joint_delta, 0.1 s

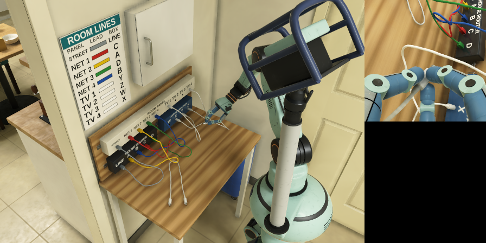R joints 41 37 107 60 68 -86, 442 -142 174, 34 71 -62, 92 -12 37, 8, tips 0 -10 147, 9 5 147, -12 11 147. Torso joints 300. Base. Camera -186 913 1200, 46 -61 -64, -80 -60 -1

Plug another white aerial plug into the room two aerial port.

R494468536569457527492t500508496i500500500m507489495
